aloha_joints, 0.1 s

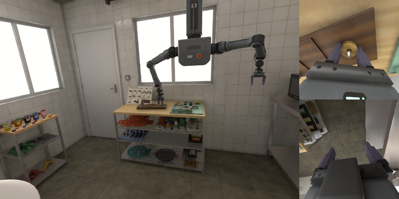R joints 78 126 -106 110 -63 -2 72, 100 -639 338, 0 0 -100, 0 -100 0, 94. L joints 44 67 -122 91 -14 -17 -94, 179 460 48, 0 0 -100, -36 -93 0, 49. Torso joints 763. Base. Camera -1780 -101 655, 91 33 -25, 33 -94 -7
[0.766, 1.176, -2.133, 1.588, -0.249, -0.300, -1.648, 0.52, 1.355, 2.199, -1.855, 1.914, -1.095, -0.032, 1.258, 1.00, 0.763, 0.000, 0.000, 0.000]

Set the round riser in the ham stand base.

[0.766, 1.176, -2.133, 1.588, -0.249, -0.300, -1.648, 0.63, 1.355, 2.199, -1.855, 1.914, -1.095, -0.032, 1.258, 1.00, 0.763, 0.000, 0.000, 0.000]
